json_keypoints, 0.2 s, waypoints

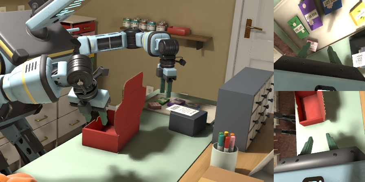R 600 -216 162, -9 52 -85, 98 19 1, 44. L 535 383 85, 1 2 -100, 77 -64 -1, 58. Base. Camera 1267 -1124 622, -48 82 -31, 85 52 6
{"right": {"points": [611.3, -278.1, 264.1, 568.3, -222.3, 161.8, 631.6, -209.9, 162.3]}, "left": {"points": [534.0, 380.6, 205.3, 564.8, 357.7, 85.1, 504.9, 407.7, 85.6]}, "base": [0.0, 0.0, 0.000]}

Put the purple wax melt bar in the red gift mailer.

{"right": {"points": [611.4, -278.1, 263.9, 568.4, -222.3, 161.5, 631.7, -209.9, 162.0]}, "left": {"points": [542.9, 416.3, 200.3, 578.6, 401.1, 80.2, 508.3, 435.2, 80.4]}, "base": [0.1, 0.0, 0.000]}
